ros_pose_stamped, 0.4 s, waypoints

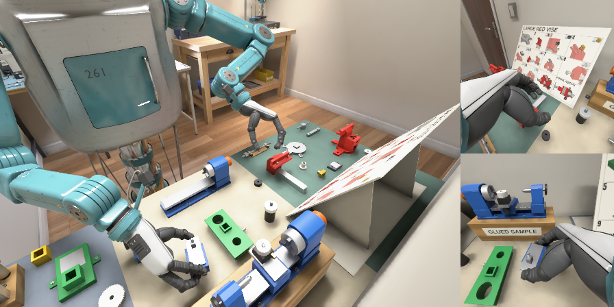R 547 -33 61, 7 68 -73, 96 -25 -14, 63, tips 16 9 125, 21 88 129, 4 87 125. L 439 281 142, 55 -33 -77, -50 -86 1, 43, tips 15 -18 124, 24 -76 125, 6 -76 125. Base. Camera 790 -99 503, -65 46 -61, 60 80 -3
right_pose: {position: {x: 0.5470, y: -0.0326, z: 0.0612}, orientation: {x: -0.752, y: -0.550, z: -0.243, w: 0.272}}
right_gripper: {position: 0.0633}
right_thumb: {thumb_x: 0.0157, thumb_y: 0.0092, thumb_z: 0.1249}
right_index: {index_x: 0.0208, index_y: 0.0876, index_z: 0.1285}
right_middle: {middle_x: 0.0041, middle_y: 0.0873, middle_z: 0.1254}
left_pose: {position: {x: 0.4385, y: 0.2807, z: 0.1420}, orientation: {x: 0.908, y: -0.245, z: 0.328, w: 0.091}}
left_gripper: {position: 0.0428}
left_thumb: {thumb_x: 0.0151, thumb_y: -0.0181, thumb_z: 0.1240}
left_index: {index_x: 0.0238, index_y: -0.0758, index_z: 0.1254}
left_middle: {middle_x: 0.0064, middle_y: -0.0759, middle_z: 0.1251}
base: {forward: 0.0000, left: 0.0000, turn_left: 0.000}

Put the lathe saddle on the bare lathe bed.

right_pose: {position: {x: 0.5054, y: -0.0416, z: 0.1483}, orientation: {x: -0.735, y: -0.573, z: -0.234, w: 0.278}}
right_gripper: {position: 0.0487}
right_thumb: {thumb_x: 0.0175, thumb_y: 0.0447, thumb_z: 0.1177}
right_index: {index_x: 0.0204, index_y: 0.0749, index_z: 0.1285}
right_middle: {middle_x: 0.0048, middle_y: 0.0694, middle_z: 0.1223}
left_pose: {position: {x: 0.4382, y: 0.2807, z: 0.1419}, orientation: {x: 0.908, y: -0.245, z: 0.328, w: 0.091}}
left_gripper: {position: 0.0425}
left_thumb: {thumb_x: 0.0148, thumb_y: -0.0179, thumb_z: 0.1240}
